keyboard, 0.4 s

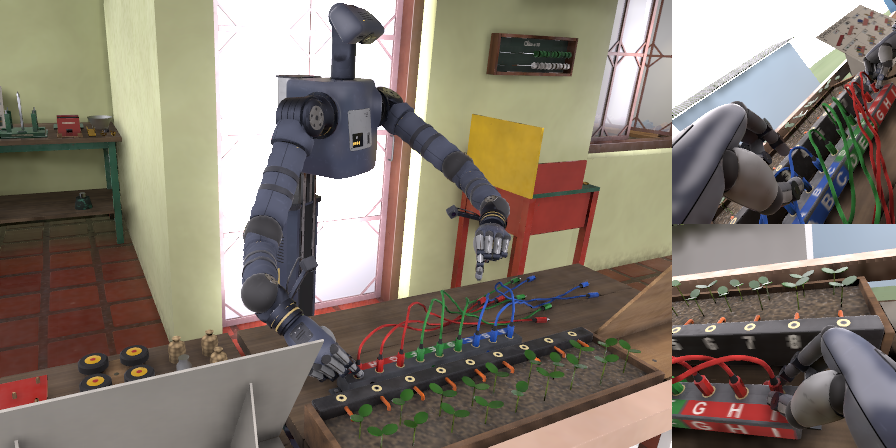R 58 560 836, 72 68 15, 28 -9 -96, 0, tips 17 37 124, 16 58 127, 6 45 63, -10 43 56, -22 42 51. L 339 467 1090, -19 78 -60, 24 63 74, 15, tips 15 -26 124, 15 -68 125, 7 -44 74, -10 -40 66, -22 -39 60. Base. Camera 611, 1 32 95, 100 -4 0

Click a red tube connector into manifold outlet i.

R> d2 r9 s1 i2 j1 z2 thumb -2 -35 17 index -8 41 21
